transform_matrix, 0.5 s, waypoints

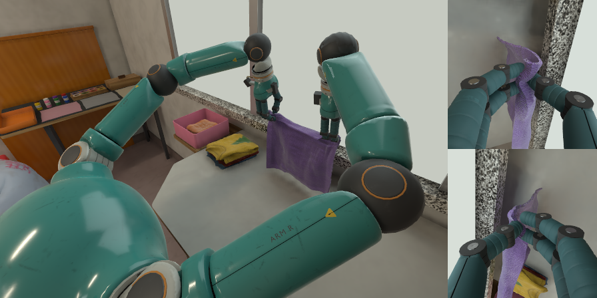R 650 -169 266, 30 1 -95, -92 -25 -29, 0, tips 0 -7 147, 12 5 147, -12 3 148. L 649 41 256, 31 0 -95, 95 0 31, 0, tips 0 12 145, 12 -4 147, -12 -4 146. Base. Camera 105 -401 598, 50 66 -56, 77 -64 -8
right matrix: 0.242 -0.922 0.302 0.650 -0.968 -0.250 0.012 -0.169 0.065 -0.295 -0.953 0.266; gripper: 0.000; thumb: 0.000 -0.007 0.147; index: 0.012 0.005 0.147; middle: -0.012 0.003 0.148
left matrix: 0.000 0.952 0.306 0.649 1.000 0.001 -0.002 0.041 -0.002 0.306 -0.952 0.256; gripper: 0.000; thumb: 0.000 0.012 0.145; index: 0.012 -0.004 0.147; middle: -0.012 -0.004 0.146
base: 0.000 0.000 0.000

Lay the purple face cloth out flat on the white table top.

right matrix: 0.234 -0.917 0.324 0.642 -0.970 -0.244 0.010 -0.169 0.070 -0.317 -0.946 0.237; thumb: 0.000 0.006 0.141; index: 0.012 -0.004 0.143; middle: -0.012 -0.007 0.143
left matrix: 0.001 0.942 0.335 0.640 1.000 0.002 -0.008 0.040 -0.008 0.335 -0.942 0.229; thumb: 0.000 0.003 0.142; index: 0.012 0.003 0.144; middle: -0.012 0.003 0.143
